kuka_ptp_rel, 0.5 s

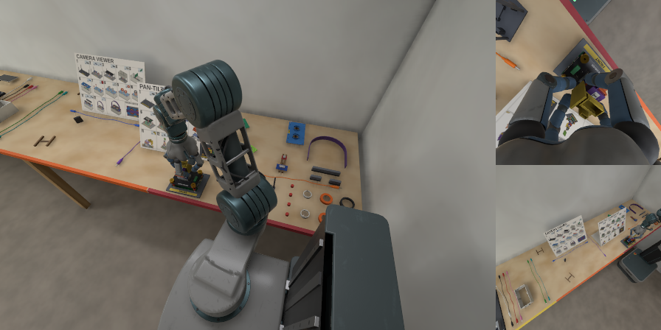R joints 99 -67 15 118 1 46 -35, 320 -351 108, 0 -2 -100, 100 2 0, 60, tips 0 -19 157, 30 0 158, 0 60 157, -29 0 158. Torso joints 582. Base. Head -74 50. Camera -39 89 750, 17 -61 -77, -96 -27 0

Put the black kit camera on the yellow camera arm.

GRIP(138.0)
SET_thumb({thumb_x 0.0, thumb_y -29.1, thumb_z 0.4})
SET_index({index_x 23.5, index_y 0.0, index_z -0.3})
SET_middle({middle_x 0.0, middle_y 17.2, middle_z -0.2})
SET_ring({ring_x -24.2, ring_y 0.0, ring_z -0.3})
